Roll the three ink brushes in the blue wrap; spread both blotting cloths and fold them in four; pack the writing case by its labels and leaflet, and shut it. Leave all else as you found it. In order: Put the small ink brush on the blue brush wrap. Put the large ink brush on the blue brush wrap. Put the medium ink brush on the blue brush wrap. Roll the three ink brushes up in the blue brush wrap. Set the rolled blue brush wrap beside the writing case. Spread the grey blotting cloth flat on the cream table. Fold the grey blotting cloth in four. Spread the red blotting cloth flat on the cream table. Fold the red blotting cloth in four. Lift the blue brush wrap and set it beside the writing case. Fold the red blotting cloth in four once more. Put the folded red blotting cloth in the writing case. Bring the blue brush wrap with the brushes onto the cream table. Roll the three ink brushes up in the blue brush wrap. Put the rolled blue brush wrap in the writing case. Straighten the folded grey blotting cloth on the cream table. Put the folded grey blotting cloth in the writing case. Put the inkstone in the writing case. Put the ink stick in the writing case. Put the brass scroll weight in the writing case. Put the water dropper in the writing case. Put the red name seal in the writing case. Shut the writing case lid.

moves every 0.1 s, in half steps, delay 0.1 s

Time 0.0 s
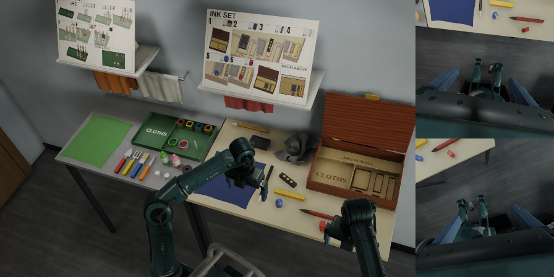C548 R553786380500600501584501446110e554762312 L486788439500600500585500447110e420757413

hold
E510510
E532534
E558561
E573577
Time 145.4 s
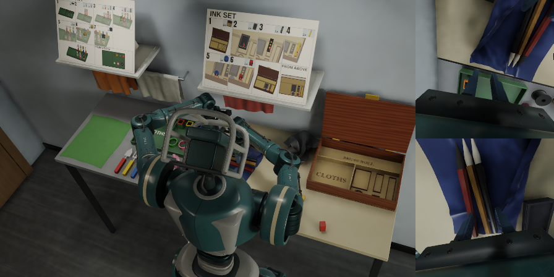C548 R480873541500600500541500591056e524813480 L454860574504600507459508409027e388793532

R495500487500500500519
R495500487
R496502491
R498504494
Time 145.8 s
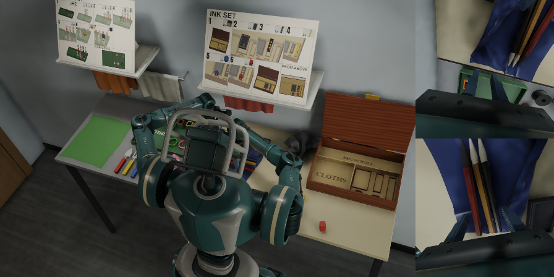C548 R479873539500600500541500591075e526814479 L454860574504600507459508409027e388793532

R497508499
R500516500
R500520500
R500518500
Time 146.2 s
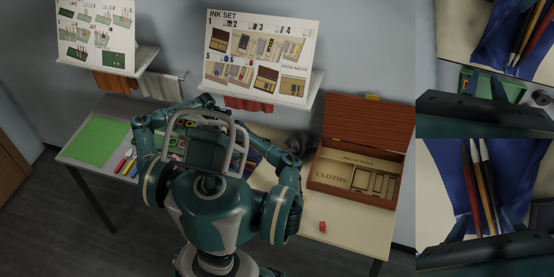C548 R479876539500600500541500591075e525816479 L454860574504600507459508409027e388793532

R498514501
hold
R500504500
hold
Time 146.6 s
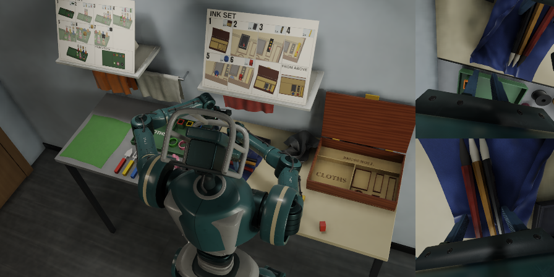C548 R479878539500600500541500591075e524816479 L454860574504600507459508409027e388793532

hold
R500500500500500500495
hold
R500498500500500500495
hold
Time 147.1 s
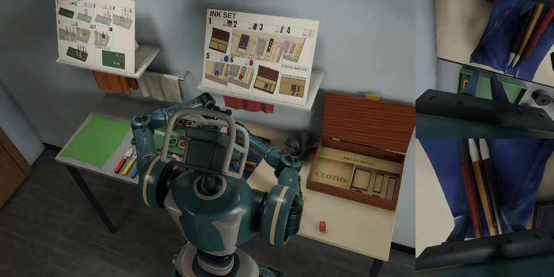C548 R479878539500600500541500591065e524816479 L454860574504600507459508409027e388793532

R500500500500500500495
hold
R500500500500500500495
R500500500
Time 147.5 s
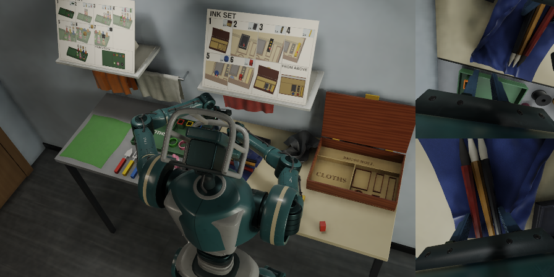C548 R479878539500600500541500591055e524816479 L454860574504600507459508409027e388793532

R500500500500500500495
hold
R500500500500500500495
hold
